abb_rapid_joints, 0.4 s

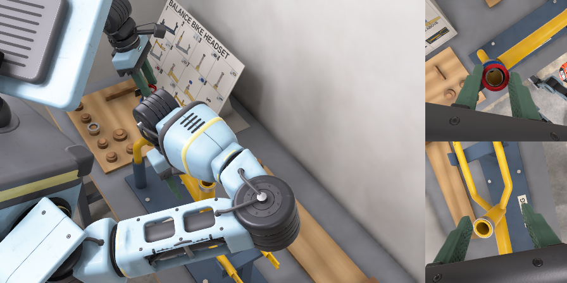R joints 135 45 -97 133 -85 101 16, 382 -219 335, 18 -27 -95, -92 31 -26, 65. L joints 119 32 -79 103 -87 82 12, 512 60 362, 17 -31 -93, -87 -49 0, 34. Torso joints 426. Base. Camera -160 -758 1276, 51 46 -73, 68 -73 2
T_ROB_R: MoveAbsJ [135.5,45.1,-97.3,133.4,-85.3,101.0,16.2], vmax, fine, tool0;
T_ROB_R: g_MoveTo 64.8;
T_ROB_L: MoveAbsJ [119.1,31.5,-79.1,102.7,-87.3,81.5,11.7], vmax, fine, tool0;
T_ROB_L: g_MoveTo 33.9;
Set_torso [425.9];
Set_base [0.0,0.0,0.0];

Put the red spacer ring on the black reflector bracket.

T_ROB_L: MoveAbsJ [119.0,31.5,-79.3,102.7,-87.4,81.5,11.7], vmax, fine, tool0;
T_ROB_L: g_MoveTo 24.5;
Set_base [0.1,0.1,0.0];
